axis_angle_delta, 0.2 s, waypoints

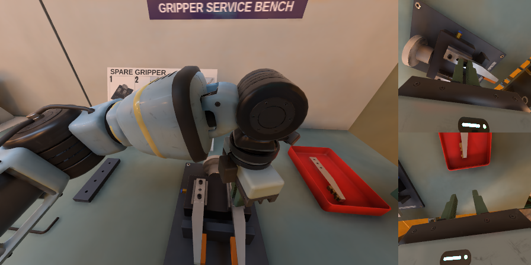R 355 -358 154, -1 -1 -100, 1 -100 1, 36. L 388 -80 92, 0 -1 -100, -98 -18 0, 9. Base. Head 0 35. Camera 226 0 369, 82 0 -57, 0 -100 0

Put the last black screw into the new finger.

right position: 0.0 0.0 0.0
left position: 0.0 0.0 0.0; rotation: 0.00 0.00 1.00 44.2; gripper: 2.1
base: 0.0 0.1 0.1
head: -0.6 0.1
